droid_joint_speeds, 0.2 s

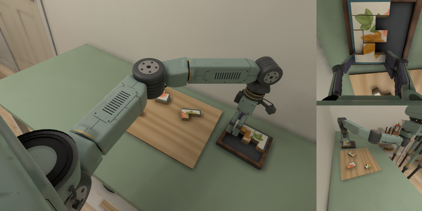R joints -18 100 89 66 82 95 37, 838 -169 43, 0 0 -100, -100 -7 0, 83. Torso joints 571. Base. Camera 219 -235 581, 59 44 -68, 66 -75 9

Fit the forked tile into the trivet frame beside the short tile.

[0.00, -0.03, 0.02, 0.01, 0.02, -0.04, 0.00, 0.35, 0.000, 0.000, 0.000, 0.00]
